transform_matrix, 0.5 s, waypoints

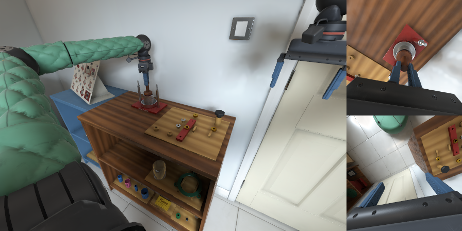R 639 62 1110, 0 0 -100, 0 100 0, 110. L 626 740 967, 0 0 -100, 79 62 0, 19. Camera 126 66 1260, 62 57 -54, 68 -74 0
right matrix: -1.000 0.000 -0.002 0.639 0.000 1.000 -0.003 0.062 0.002 -0.003 -1.000 1.110; gripper: 0.110
left matrix: -0.616 0.788 -0.001 0.626 0.788 0.616 -0.003 0.740 -0.002 -0.002 -1.000 0.967; gripper: 0.019

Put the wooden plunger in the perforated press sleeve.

right matrix: -1.000 0.000 -0.003 0.639 0.000 1.000 -0.003 0.062 0.003 -0.003 -1.000 1.110
left matrix: -0.616 0.788 -0.001 0.625 0.788 0.616 -0.003 0.741 -0.002 -0.003 -1.000 0.935; gripper: 0.014
